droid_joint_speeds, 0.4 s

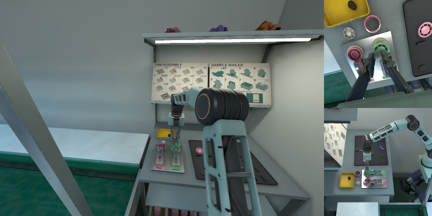R joints 6 32 13 80 -7 68 16, 586 29 114, 0 0 -100, -14 -99 0, 20. Torso joints 234. Camera 12 132 604, 91 -3 -42, -3 -100 0

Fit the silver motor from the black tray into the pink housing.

[-0.32, 0.19, 0.02, -0.16, -0.04, -0.02, 0.31, 0.93, 0.000]
